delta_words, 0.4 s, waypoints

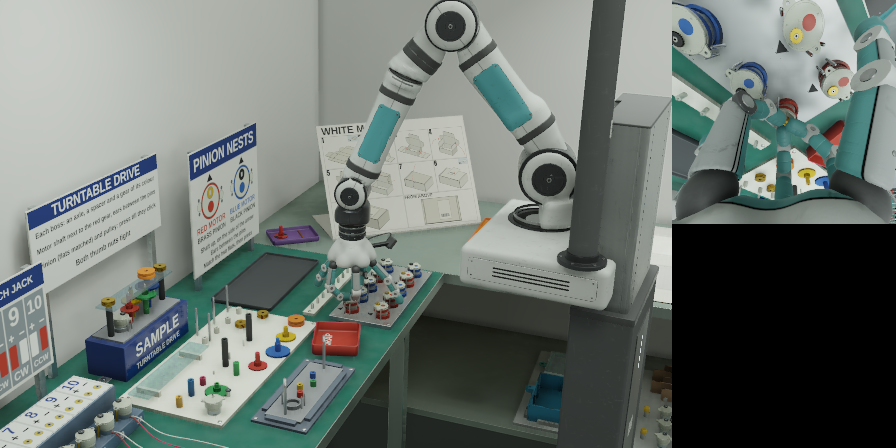R 38 847 1802, 0 100 0, -46 0 -89, 4, tips 0 -10 133, 101 -33 138, 7 7 133, -6 8 133, -101 -33 138. Camera 885, 0 35 94, 100 0 0

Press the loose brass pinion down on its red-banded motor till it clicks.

R left 7 up 10 open 14t500495500i509498493m503506500r496505500l491497493
